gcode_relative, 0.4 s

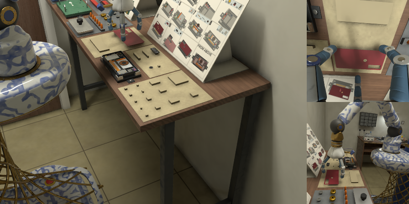R 503 213 844, 0 -1 -100, 45 90 0, 114, tips 0 -65 147, 56 33 147, -56 32 147. Base. Camera 36 -980 1436, 36 72 -60, 89 -45 -2

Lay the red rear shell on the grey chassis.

G91 G1 X1.5 Y4.7 Z-5.8 A0.0 B0.3 C-3.2 S113.8
